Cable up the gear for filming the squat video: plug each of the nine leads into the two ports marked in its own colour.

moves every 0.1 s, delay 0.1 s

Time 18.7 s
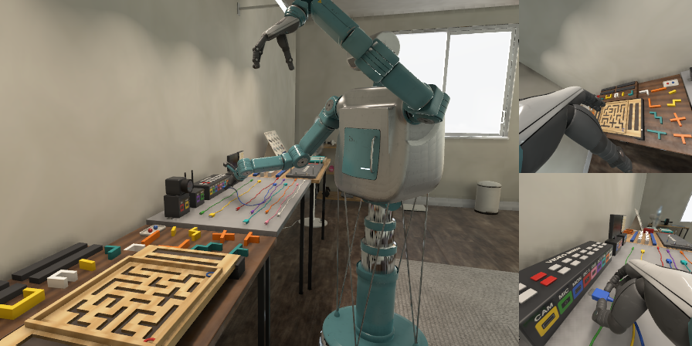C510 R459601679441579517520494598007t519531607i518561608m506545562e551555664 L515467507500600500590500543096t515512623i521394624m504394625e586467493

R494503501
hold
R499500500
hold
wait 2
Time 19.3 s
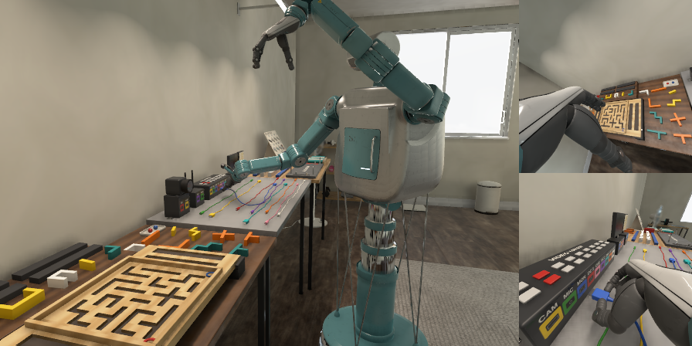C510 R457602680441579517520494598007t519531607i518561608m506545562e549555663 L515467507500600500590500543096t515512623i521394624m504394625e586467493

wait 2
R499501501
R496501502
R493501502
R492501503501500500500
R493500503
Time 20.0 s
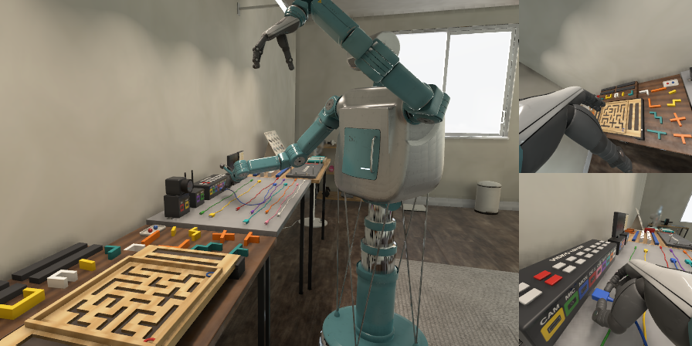C510 R455603681441579518520493598007t519531607i518561608m506545562e547554662 L515467507500600500590500543096t515512623i521394624m504394625e586467493

R494500502
R494500501
R495500501
R496500501
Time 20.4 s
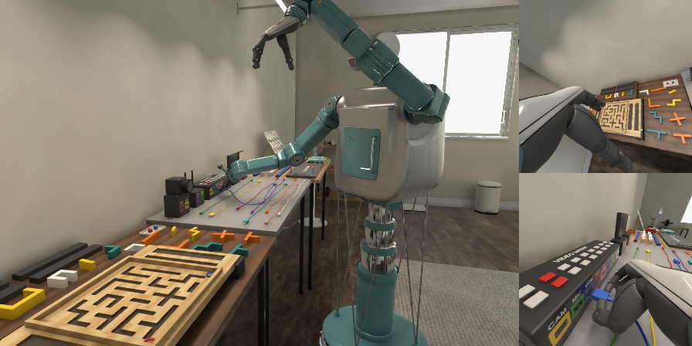C510 R452603681441579518520493598007t519531607i518561608m506545562e545552660 L515467507500600500590500543096t515512623i521394624m504394625e586467493

R496499501
hold
hold
R497500501
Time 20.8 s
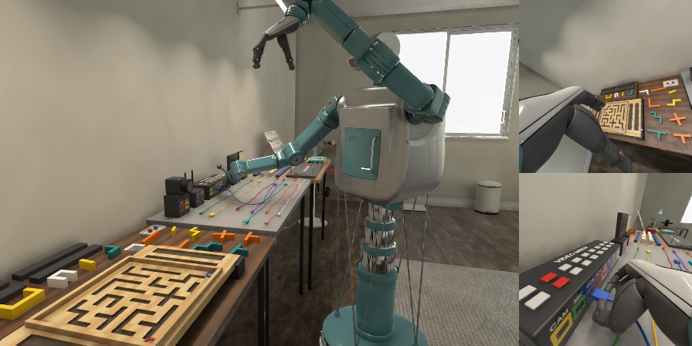C510 R452603682442579518521493598007t518531607i518561608m506545562e545552660 L515467507500600500590500543096t515512623i521394624m504394625e586467493

hold
hold
R495499501500502501500t503525484i506476483
R492498501499505501500t503527482i506475481
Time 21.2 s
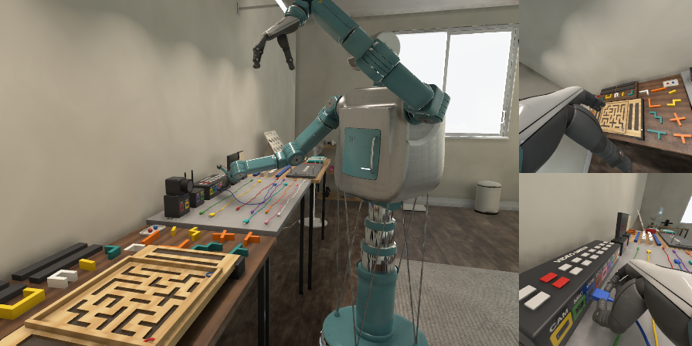C510 R452603682441579519521493598007t518531607i518561608m506545562e544552659 L515467507500600500590500543096t515512623i521394624m504394625e586467493

R490497501498506501500
R490497501498505500500t504527481
R491498501
R492499502501500500500
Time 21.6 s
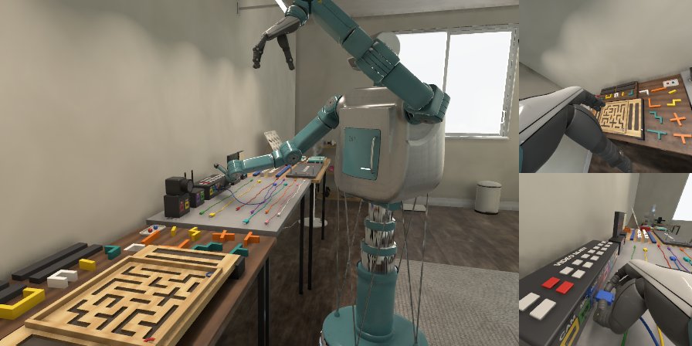C510 R449602682443579521528495596006t517532607i518561608m506545562e539549655 L515467507500600500590500543096t515512623i521394624m504394625e586467493

R492500503503497500500
R493500503504496499500
R493500503502498500500
R493498502498501501500
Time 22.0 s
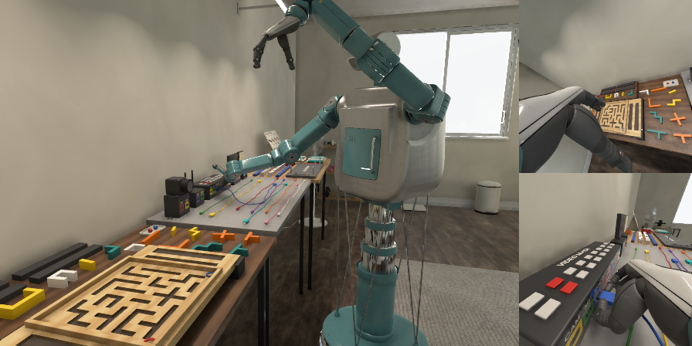C510 R448603683443579523525491596006t517532607i518561609m506545562e538548654 L515467507500600500590500543096t515512623i521394624m504394625e586467493

R494498501
R495498501
hold
hold
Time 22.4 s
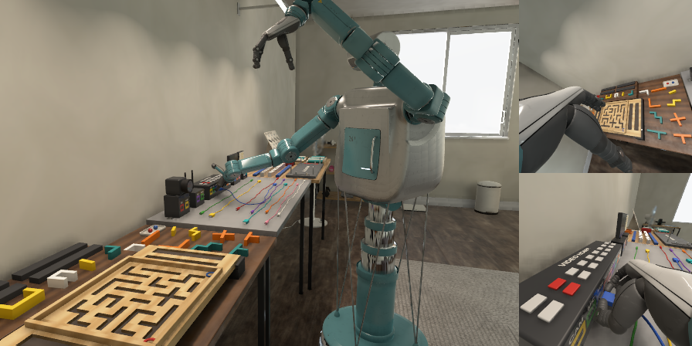C510 R447603683443579522526493596006t517532607i518561609m506545562e537547654 L515467507500600500590500543096t515512623i521394624m504394625e586467493

hold
R496498501
R495497500499502501500
R495497500498503501500
R494497500
R494497501
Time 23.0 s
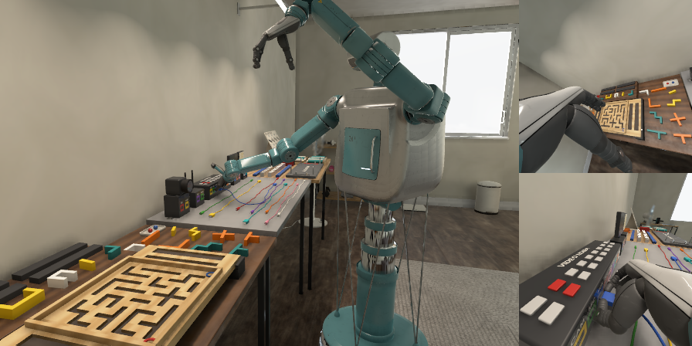C510 R447603683443579522529495595006t517532607i518561609m506545562e536546652 L515467507500600500590500543096t515512623i521394624m504394625e586467493

R494497502503497500500
R494498502505495499500
R494498502502497500500
R493497502498500501500t505526482i507473480
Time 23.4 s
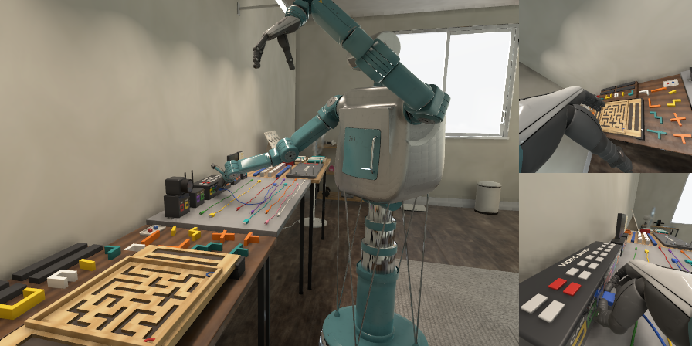C510 R447603683443579523526491596006t517532607i518561609m506545562e537547653 L515467507500600500590500543096t515512623i521394624m504394625e586466493

hold
hold
hold
R495499503500497501500
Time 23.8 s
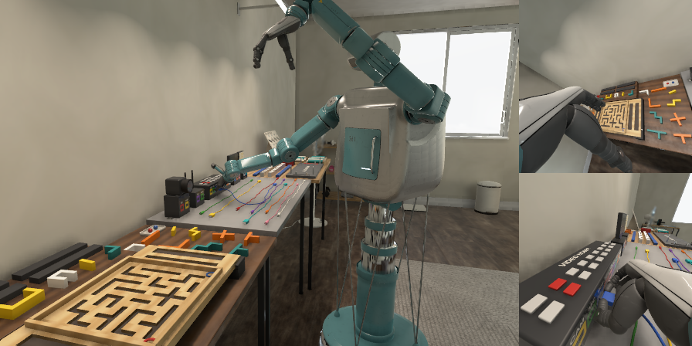C510 R447603683443579522527493596006t517532607i518561609m506545562e537547653 L515467507500600500590500543096t515512623i521394624m504394625e586467493

R496499503500495501500
R495499504500498501500
R492498504500502500500
R489497504498504501500
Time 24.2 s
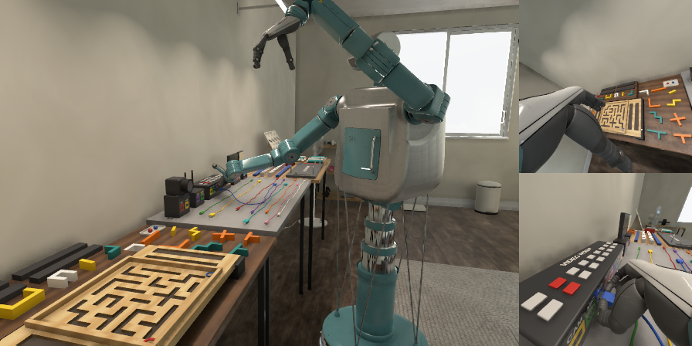C510 R447603683442579520524493597006t517532607i518561609m506545562e537547654 L515467507500600500590500543096t515512623i521394624m504394625e586467493

R487496504497504502500
R487496504499502501500
R485496505502499500500
R484497506504496500500
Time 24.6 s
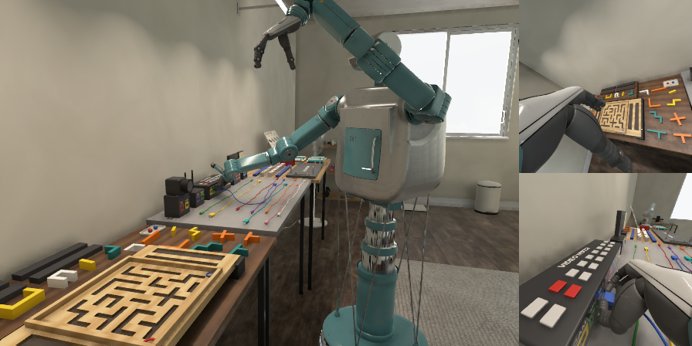C510 R447603683443579522529494595006t516532607i518562609m506545562e534544650 L516467507500600500590500543096t515512623i521394624m504394625e586467493

R483497508504494500500
R482496508501497501500
R496505502500500499500
R496505502500499499500
